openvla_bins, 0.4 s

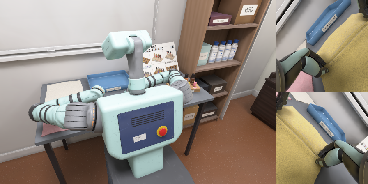R -75 66 1123, -4 82 57, -39 -53 75, 3, tips 13 31 105, 18 47 105, 4 46 106. L -255 101 1061, -4 82 57, 38 54 -75, 4, tips 12 -29 104, 16 -46 104, 3 -46 105. Base. Camera 707, 4 -82 -56

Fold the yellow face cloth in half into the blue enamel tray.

129 118 121 128 128 128 0 128 128 128 128 128 128 128 128 128 128 118 121 128 128 128 0 128 128 128 128 129 127 128 128 128 128 128 128
